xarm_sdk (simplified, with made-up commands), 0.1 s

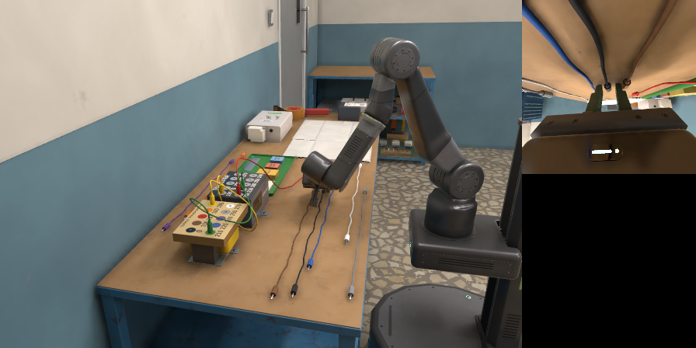R 465 -10 16, 1 -76 -64, 100 2 0, 23. Base. Camera 288 1344 628, 26 -89 -38, -96 -27 -3
arm.set_servo_cartesian([464.8, -10.5, 16.3, -179.7, 49.9, 91.2])
arm.set_gripper_position(178)
base.move(0.0, 0.0, 0.0)

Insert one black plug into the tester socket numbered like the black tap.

arm.set_servo_cartesian([464.5, -11.1, 13.9, -179.8, 50.0, 91.2])
arm.set_gripper_position(0)
